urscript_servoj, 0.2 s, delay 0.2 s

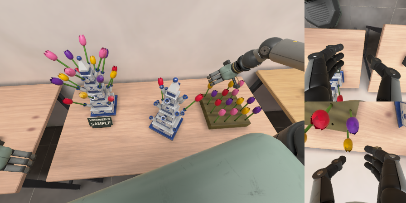R joints 85 86 -103 91 -48 4 2, 524 -556 245, 41 12 -91, -9 99 9, 44, tips 0 -32 145, 23 30 146, 0 30 147, -23 30 147. L joints 116 84 -125 124 -81 -4 22, 367 422 276, 0 1 -100, 29 96 1, 55, tips 0 38 145, 23 -36 147, 0 -36 147, -23 -36 147. Torso joints 848. Base. Head -19 55. Camera 121 -24 824, 54 -18 -82, -32 -95 0
servoj([1.4922, 1.4983, -1.7954, 1.5858, -0.8373, 0.0723, 0.0309]) # right
rq_move(166) # right
set_thumb([0.000, -0.032, 0.145]) # right
set_index([0.023, 0.030, 0.146]) # right
set_middle([0.000, 0.030, 0.147]) # right
set_ring([-0.023, 0.030, 0.147]) # right
servoj([2.0241, 1.4647, -2.1861, 2.1726, -1.4070, -0.0628, 0.3924]) # left
rq_move(143) # left
set_thumb([0.000, 0.038, 0.145]) # left
set_index([0.023, -0.036, 0.147]) # left
set_middle([0.000, -0.036, 0.147]) # left
set_ring([-0.023, -0.036, 0.147]) # left
set_torso([0.848])
set_base([0.000, 0.000, 0.0000])
set_head([-0.3303, 0.9672])

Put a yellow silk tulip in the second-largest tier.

servoj([1.3707, 1.3965, -1.8417, 1.4579, -0.6786, 0.0390, -0.0171]) # right
rq_move(165) # right
set_thumb([0.000, -0.032, 0.144]) # right
set_middle([0.000, 0.031, 0.146]) # right
servoj([2.0248, 1.4669, -2.1858, 2.1743, -1.4079, -0.0633, 0.3920]) # left
rq_move(141) # left
set_base([0.000, 0.000, 0.0004])
